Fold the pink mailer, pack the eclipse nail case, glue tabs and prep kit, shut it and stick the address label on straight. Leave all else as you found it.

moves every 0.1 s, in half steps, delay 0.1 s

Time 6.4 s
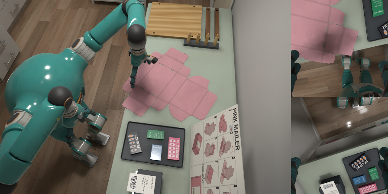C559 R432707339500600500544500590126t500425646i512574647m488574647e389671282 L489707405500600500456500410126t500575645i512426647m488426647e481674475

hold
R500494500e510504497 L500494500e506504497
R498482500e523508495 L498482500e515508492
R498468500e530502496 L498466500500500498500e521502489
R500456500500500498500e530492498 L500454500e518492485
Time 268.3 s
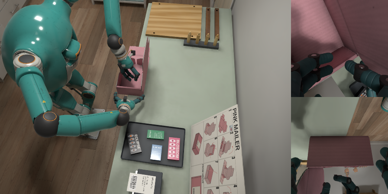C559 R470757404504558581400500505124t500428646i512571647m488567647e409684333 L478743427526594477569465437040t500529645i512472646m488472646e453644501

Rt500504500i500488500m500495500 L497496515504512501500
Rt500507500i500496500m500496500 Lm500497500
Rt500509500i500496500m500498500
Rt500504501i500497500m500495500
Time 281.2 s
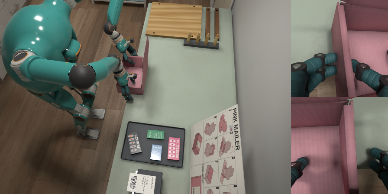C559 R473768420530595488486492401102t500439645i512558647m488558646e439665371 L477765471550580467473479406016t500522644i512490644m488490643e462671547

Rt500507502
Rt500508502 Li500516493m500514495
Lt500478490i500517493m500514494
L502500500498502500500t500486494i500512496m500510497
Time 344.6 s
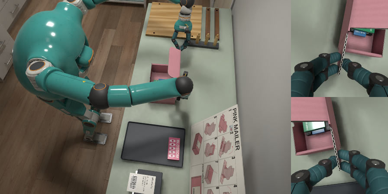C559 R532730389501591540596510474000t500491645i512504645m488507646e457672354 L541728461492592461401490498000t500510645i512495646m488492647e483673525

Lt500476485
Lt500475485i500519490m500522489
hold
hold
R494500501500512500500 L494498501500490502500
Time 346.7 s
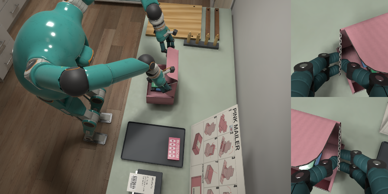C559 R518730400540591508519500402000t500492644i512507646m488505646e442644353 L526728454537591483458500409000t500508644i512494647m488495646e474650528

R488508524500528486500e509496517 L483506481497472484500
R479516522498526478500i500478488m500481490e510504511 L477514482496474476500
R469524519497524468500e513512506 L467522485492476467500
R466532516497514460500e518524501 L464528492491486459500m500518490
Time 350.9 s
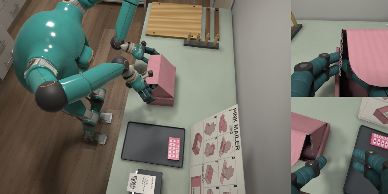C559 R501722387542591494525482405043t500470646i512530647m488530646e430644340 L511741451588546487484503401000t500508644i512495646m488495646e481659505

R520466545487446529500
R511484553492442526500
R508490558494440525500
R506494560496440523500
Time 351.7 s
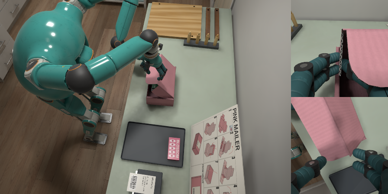C559 R504714411503600503592499462043t500470646i512530647m488530646e449648360 L511741451588546487484503401000t500508644i512495646m488495646e481659505

R503498542499460516500
R503500530500472510500
R500500514499486504500
hold
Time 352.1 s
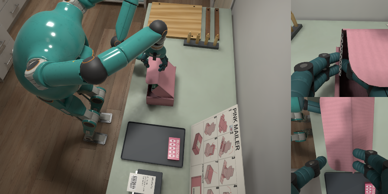C559 R505714419492600501599509488043t500470646i512530647m488530646e455651368 L511741451588546487484503401000t500508644i512495646m488495646e481659505

hold
R508528488 Lt500479488i500519490m500516492
R513554482500500502500 Lt500491496i500508496m500507497
R506560487e511524494 Lt500501500i500499500m500499500
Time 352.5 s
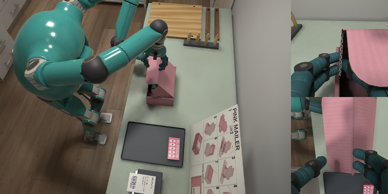C559 R505718418491600501599509488043t500470646i512530647m488530646e456654367 L511741451588546487484503401000t500509644i512495646m488495646e481659505

R498546498500502502500e506512499 L496500499500502502500t500502500i500498500m500498500
R494526503 L477500494504504513500t500503500i500497500m500497500
L461500496509506527500t500503500i500497500m500497500e484462511
L466492524513510538500t500510500i500487500m500488500
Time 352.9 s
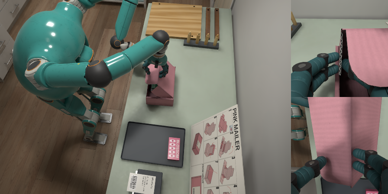C559 R505726417489599501599511488043t500470646i512530647m488530646e457656366 L508741451584552487482504402003t500512645i512491647m488492646e479655507

L485484555514516544500t500518500i500480499m500481500
L515484575512516549500t500520500i500481500m500480500
L544492578508508549500t500516500
L578500554499494545500t500511499e478506573
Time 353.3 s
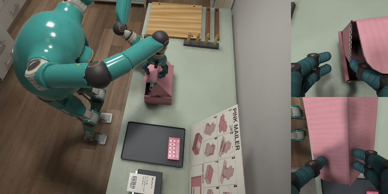C559 R505726417490599501599510488043t500470646i512530647m488530646e457656366 L506739463561578486471505405041t500531645i512473646m488473646e469645532

L604508527496484539500e513540530
L610514506496486537500t500502500e532548495
Ri500497500 L604514493496494537500i500499500
Ri500495499 L590510481496504535500t500499501
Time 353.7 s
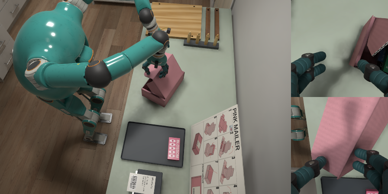C559 R505726417490599501599510487045t500469646i512533647m488530646e457656366 L528741468536592487479494402053t500539645i512470647m488469646e475655533

L572510472493510534500t500497500
Ri500496499 L561508467495514529500t500494500
Ri500496499 L556506468494516525500t500494500
Ri500496500 L548506472494514523500
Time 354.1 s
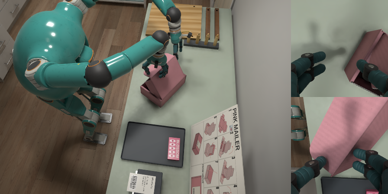C559 R505726417490599501599510488044t500469646i512530646m488530646e457656366 L543743461510598481473484405049t500535645i512469647m488469646e484669520

L530504483496510515500
L511502494
Rt500501499
hold
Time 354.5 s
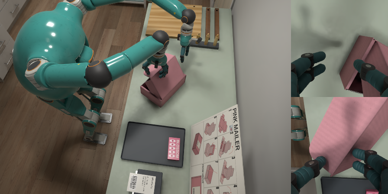C559 R505726417490599501599510488043t500469646i512529647m488530646e457656366 L547744458500598478469479407046t500532645i512469647m488469646e486675512

hold
L500500498499486504500
L498498498498472511500
Ri500499500 L494498499498460514500
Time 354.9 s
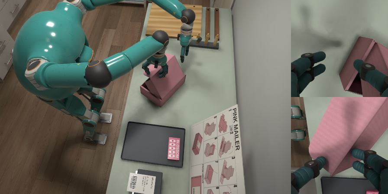C559 R505726417490599501599510488043t500469645i512528647m488530646e457656366 L547744458499597477477478405046t500532645i512469647m488469646e486675512

L493500497497454517500
Rt500501501 L496500499498470511500
L498500500499490504500
hold
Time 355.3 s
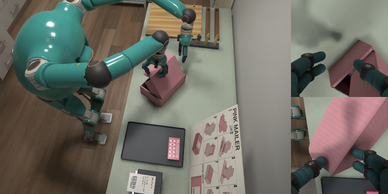C559 R505726417490599501599510488043t500470645i512529647m488530646e457656366 L546744458496597475503475403046t500532645i512469647m488469646e486675512

hold
Ri500500499 L498500498499476508500t500504500i500495500m500496500
L493500495497450519500t500513500i500487500m500487500
L491502493496444525500t500521500i500479500m500480500
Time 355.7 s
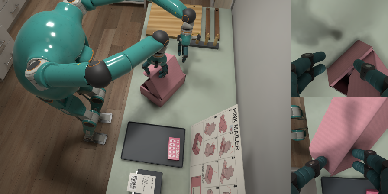C559 R505726417489599501599511488042t500470646i512528646m488530646e457656366 L546743457495596474517475405050t500534645i512467647m488467646e486675512

Rt500500499i500501500 L488504492494444527500t500525500i500475500m500475500
Rt500499500i500501501 L483508485493448532500t500525500i500477500m500475500e503510491
L480512479492452536500t500526498i500473498m500473498
L477518469489458540500t500527492i500473492m500473492
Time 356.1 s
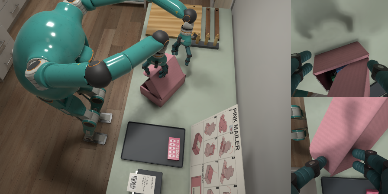C559 R505726417489599501599511488043t500470645i512529646m488530646e457656366 L542745454485593465559480422109t500564646i512439647m488438647e486678510

L474526464487464543500t500525487i500471486m500472486
L474534466488476535500t500526482i500473483m500473483
L477540469488486522500t500518486
L481542473490494514500m500489493
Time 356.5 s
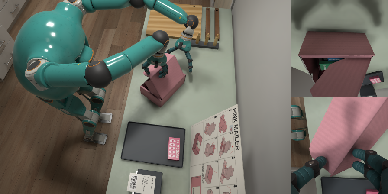C559 R505726417489599501599511488044t500469646i512530647m488530646e457656366 L536751447470583452579493439126t500596631i512404633m488404633e487689506

L486538478493498507500
L492522487494500503500i500497498
hold
hold
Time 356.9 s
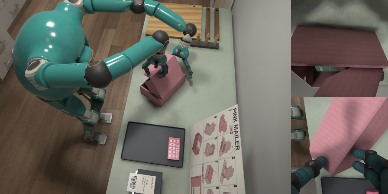C559 R505726417490599501599511488044t500469646i512530647m488530646e457656366 L534757443467578448580494441126t500602626i512399629m488397628e487693505

hold
Rt500500499 L502504500t500496503i500505503m500505503
L502506502t500488511i500514509m500514509
L502504502t500488510
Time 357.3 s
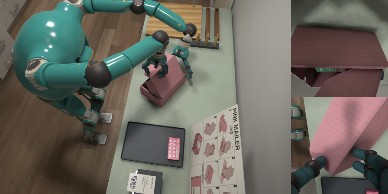C559 R505726417490599501599511488044t500469645i512530647m488530646e457656366 L534757443467578447581494441126t500598629i512403632m488403632e487694505

Rt500501500 L502504502t500488510i500512508m500512508
L502504502t500486509i500510506m500510506
L502504502t500487508i500501500m500514508
L502504500500502500500t500499500i500502501m500501500
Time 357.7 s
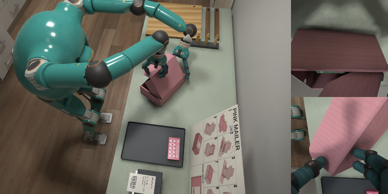C559 R505726417490599501599510488044t500469645i512530647m488530646e457656366 L534758444467579448580494441126t500583641i512413639m488416641e487695504

Lt500499500i500504502m500501500
Lt500498500i500507504m500501500
Ri500499499 Lt500495502i500508504m500505502
Rt500501501 Lt500495503i500507504m500505503
Lt500494503m500505503
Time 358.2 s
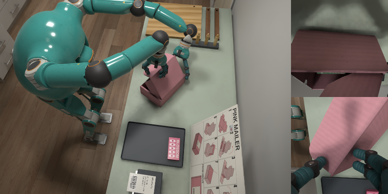C559 R505726417490599501599510488043t500469645i512530646m488530646e457656366 L534758444467579448580494440126t500582641i512416640m488417641e487695503

Ri500499500 Lt500493504i500506504m500505503
Ri500499500 Lt500492504i500508504m500506503
L500502498t500491504i500509504m500507503
Lt500490504i500510505
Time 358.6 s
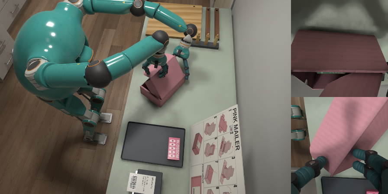C559 R505726417490599501599511488043t500470646i512530646m488530646e457656366 L535758444467579448580494440126t500582641i512416640m488418642e487695503

hold
hold
Rt500500499 L494502503500492500500
L487502508500484500500
L478502514500476500500
